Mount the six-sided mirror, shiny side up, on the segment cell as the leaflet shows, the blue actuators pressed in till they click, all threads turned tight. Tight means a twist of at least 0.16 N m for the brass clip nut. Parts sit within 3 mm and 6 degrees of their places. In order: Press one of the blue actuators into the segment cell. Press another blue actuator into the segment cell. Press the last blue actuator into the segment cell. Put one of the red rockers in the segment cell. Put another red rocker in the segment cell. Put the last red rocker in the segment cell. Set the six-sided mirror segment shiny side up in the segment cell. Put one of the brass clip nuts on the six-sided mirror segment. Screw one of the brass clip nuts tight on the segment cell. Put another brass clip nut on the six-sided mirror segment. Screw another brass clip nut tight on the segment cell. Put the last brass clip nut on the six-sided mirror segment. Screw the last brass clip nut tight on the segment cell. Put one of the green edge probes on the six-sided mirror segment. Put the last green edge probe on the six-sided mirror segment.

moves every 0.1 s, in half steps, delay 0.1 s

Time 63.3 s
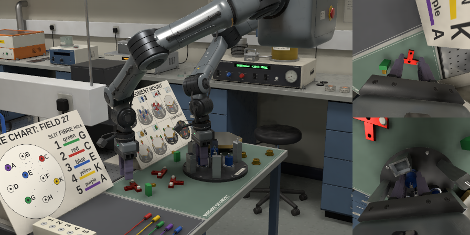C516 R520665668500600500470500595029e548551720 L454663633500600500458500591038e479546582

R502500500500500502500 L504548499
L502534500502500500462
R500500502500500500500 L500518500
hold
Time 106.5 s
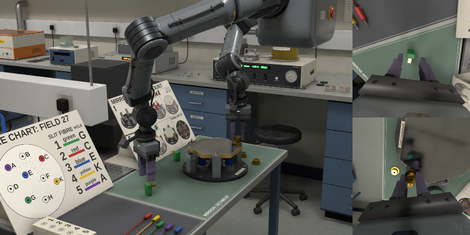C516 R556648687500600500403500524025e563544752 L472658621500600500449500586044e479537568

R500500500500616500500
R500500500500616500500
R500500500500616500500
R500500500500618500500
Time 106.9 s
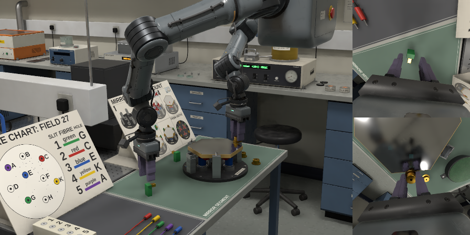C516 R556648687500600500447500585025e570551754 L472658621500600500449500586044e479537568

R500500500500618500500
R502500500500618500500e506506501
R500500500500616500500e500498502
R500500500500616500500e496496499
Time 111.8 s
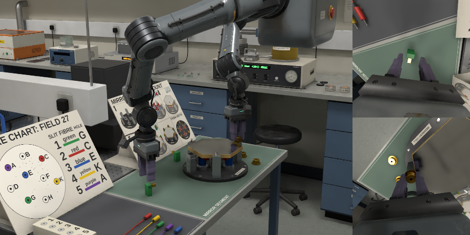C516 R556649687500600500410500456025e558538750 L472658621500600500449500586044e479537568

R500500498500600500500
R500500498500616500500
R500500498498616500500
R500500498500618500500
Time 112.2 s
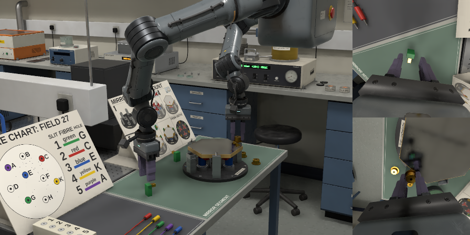C516 R556649687500600500401500513025e562543752 L472658621500600500449500586044e479537568

R500500498500618500500
R499500498500618500500
R499500498500618500500
R498500500500616502500
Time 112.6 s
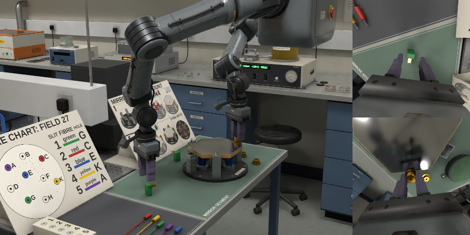C516 R556649687500600500457500590025e569550754 L472658621500600500449500586044e479537568

R498500500500618502500e524524504
R498500500500618500500e512514501
R498500500500618500500e504504501
R498500500500616500500e500500500
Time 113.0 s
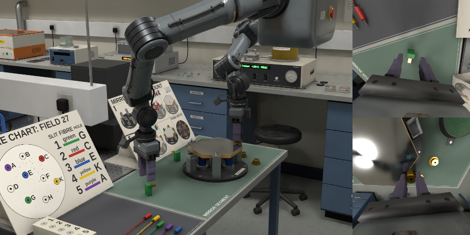C516 R556649687500600500533500594025e574556755 L472658621500600500449500586044e479537568

R498500501500616500500e500500500
R500500502500616500500e500500500
R500500502500618500500e502500500
R500500502500618500500e500500498
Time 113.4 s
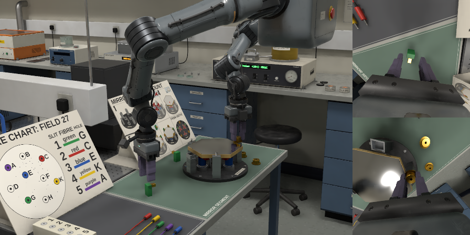C516 R556649687500600500597500524025e574556755 L472658621500600500449500586044e479537568

R500500502500616500500e499500498
R500500502500616500500e498498500
R500500502500618498500e500500498
R501500502500618498500e500502498
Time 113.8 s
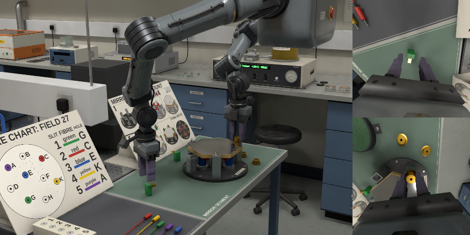C516 R556649687500600500580500440025e574556755 L472658621500600500449500586044e479537568

R502500500500610500516e498498500
R502500500500568500500
hold
L502500500
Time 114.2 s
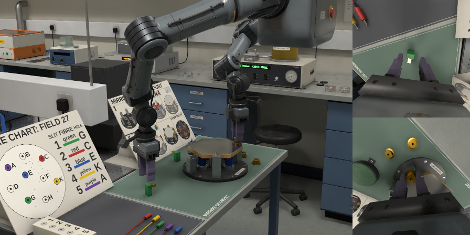C516 R556649687500600500528500404025e574556755 L472658621500600500449500586044e479536568

hold
R500500500
R500500500500492500500
R500500500500452500500
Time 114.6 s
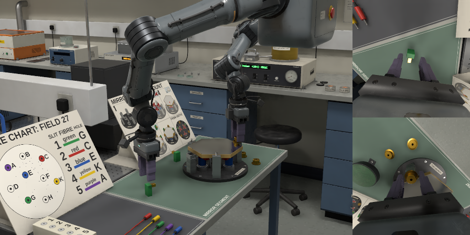C516 R556649687500600500529500404041e574556755 L472658621500600500449500586044e479537568

R500500500500406500500e476476498
R498500500500386500500
R498498500500384500500
R500498500500384500500e471468493
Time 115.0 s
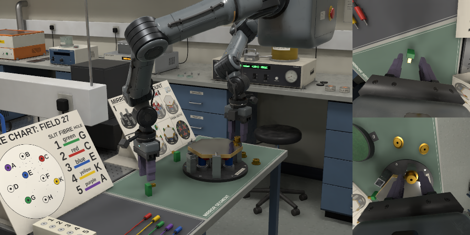C516 R556649687500600500576500435041e570552754 L472658621500600500449500586044e479537568

R500500500500384500500
R500500500500384500500
R500500500500384500500e470466489
R500500500500382500500
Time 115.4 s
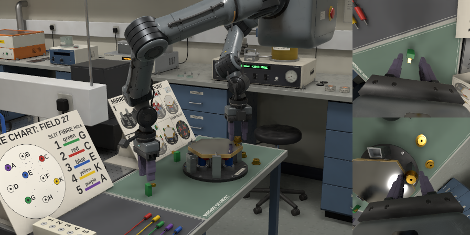C516 R556649687500600500596500529041e564545753 L472658621500600500449500586044e479537568

R498500500500382500500
R500500500498384500500e487480495
R500498500498384500500e495490497
R502498500500384500500e500498500
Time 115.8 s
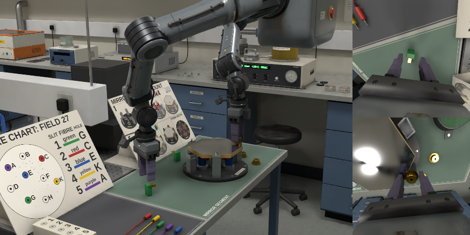C516 R556649687500600500538500592041e559539750 L472658621500600500449500586044e479537568

R500500500500382500500e505506503
R500502500500382500500e500502500
R500500500500382500500e500502500
R498498500500384500500e505504505
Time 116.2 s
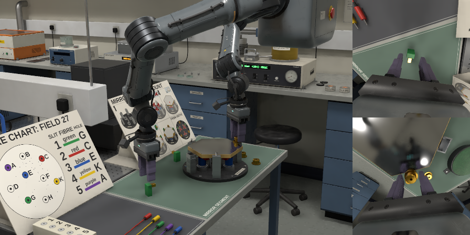C516 R556649687500600500462500593041e559539750 L473658621500600500449500586044e479537568

R500500500500384500500e498498500
R502502500500384500500e500500500
R500500500498382500500e500498500
R500500502498382500500e500496502
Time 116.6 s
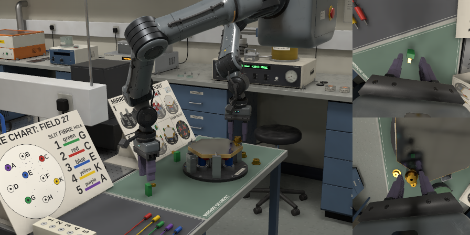C516 R556649687500600500402500518041e559539750 L472658621500600500449500586044e479537568

R500500500500392500460
R500500500500434500500
R498500500500476500500
hold
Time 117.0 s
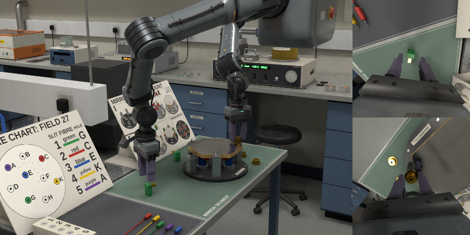C516 R556649687500600500410500457029e557537749 L472658621500600500449500586044e479537567

hold
hold
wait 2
R500500500500550500500
R500500500500598500500
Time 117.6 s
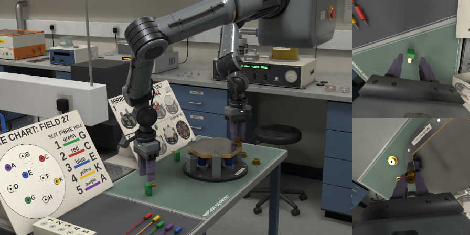C516 R556649687500600500408500460025e557537749 L472658621500600500449500586044e479537567

R500500500500614500500
R500500500500614500500
R500500500500614500500
R500500500500614500500
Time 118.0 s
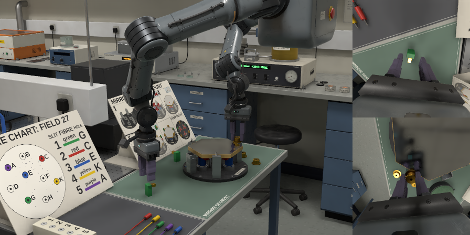C516 R556649687500600500410500544025e563544753 L472658621500600500449500586044e479537567

R500500500500616500500
R500500500500616500500
R500500500500614500500
R500500500500616500500
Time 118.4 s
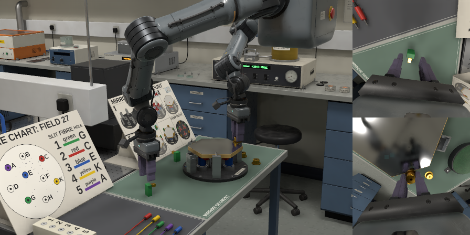C516 R556649687500600500466500594025e570551755 L472658621500600500449500586044e479537567

R500500500500616500500
R500500500500614500500e509510498
R500500500500616498500e499500498
R500500500500616498500e494496499
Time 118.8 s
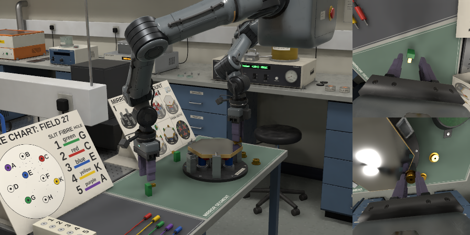C516 R556649687500600500559500581025e575556755 L472658621500600500449500586044e479537568

R500500500500614500500e498500500
R500500500500614500500e498498500
R500500500500616498500e500502498
R500500500500614498500e498500500
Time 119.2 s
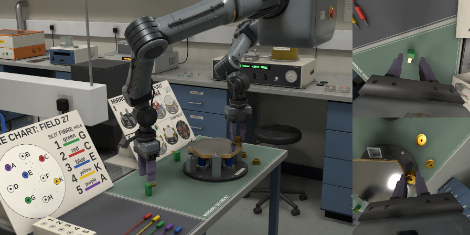C516 R556649687500600500599500517025e574556755 L472658621500600500449500586044e479537568

R500500500500602500500e496496501
R500498500500590500500
R500498500500584500500e500500500
R500498500500584500500e496496501
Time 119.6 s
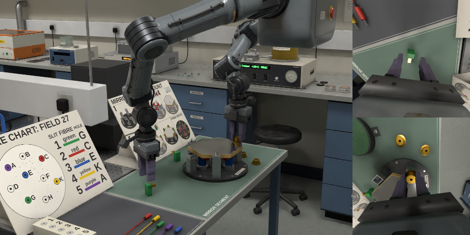C516 R556649687500600500578500438025e575556755 L472658621500600500449500586044e479537568

R500500500500584500500
R500500500500578500500e498496501
R502500500500550500500
R500500500
